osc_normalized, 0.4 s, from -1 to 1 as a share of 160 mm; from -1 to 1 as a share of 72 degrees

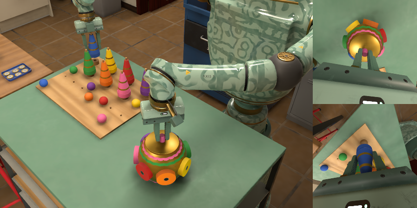R 344 -598 951, 12 23 -97, -90 44 -1, 45. L 572 23 1016, 1 -1 -100, 81 -59 1, 16. Base. Camera 1050 468 1700, -54 -53 -65, -69 72 -2

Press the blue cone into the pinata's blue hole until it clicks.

[0.075, 0.292, 0.363, -0.033, -0.146, 0.186, 0.22, 0.000, 0.000, 0.000, 0.000, 0.000, 0.000, 1.00, 0.000, 0.000, 0.000]
